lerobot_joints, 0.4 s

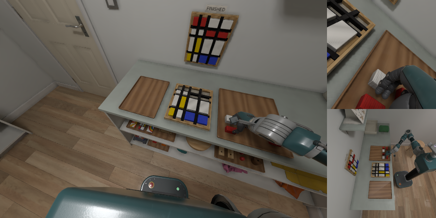R joints 98 92 -119 133 40 -58 69, 411 -318 54, 0 -1 -100, 98 -19 0, 33, tips 15 22 124, 24 71 125, 6 71 125, -10 41 66, -21 39 60. Torso joints 643. Base. Camera 124 4 555, 58 7 -81, 12 -99 0
{"j1.pos": 98.3, "j2.pos": 92.0, "j3.pos": -118.6, "j4.pos": 133.4, "j5.pos": 39.8, "j6.pos": -57.8, "j7.pos": 68.7, "grip.pos": 35, "thumb_x.pos": 14.5, "thumb_y.pos": 22.4, "thumb_z.pos": 124.2, "index_x.pos": 24.0, "index_y.pos": 70.6, "index_z.pos": 125.3, "middle_x.pos": 6.2, "middle_y.pos": 70.5, "middle_z.pos": 125.5, "ring_x.pos": -10.1, "ring_y.pos": 40.6, "ring_z.pos": 65.8, "little_x.pos": -21.2, "little_y.pos": 39.4, "little_z.pos": 59.6, "t1.pos": 643.2, "forward.pos": 0.0, "left.pos": 0.0, "turn_left.pos": 0.0}

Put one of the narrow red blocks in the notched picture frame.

{"j1.pos": 95.9, "j2.pos": 91.2, "j3.pos": -120.2, "j4.pos": 131.8, "j5.pos": 36.5, "j6.pos": -54.3, "j7.pos": 69.8, "grip.pos": 35, "thumb_x.pos": 14.6, "thumb_y.pos": 22.2, "thumb_z.pos": 124.3, "index_x.pos": 24.0, "index_y.pos": 70.6, "index_z.pos": 125.3, "middle_x.pos": 6.2, "middle_y.pos": 70.6, "middle_z.pos": 125.5, "ring_x.pos": -10.1, "ring_y.pos": 40.6, "ring_z.pos": 65.9, "little_x.pos": -21.7, "little_y.pos": 39.5, "little_z.pos": 59.2, "t1.pos": 643.2, "forward.pos": 0.0, "left.pos": 0.0, "turn_left.pos": 0.0}
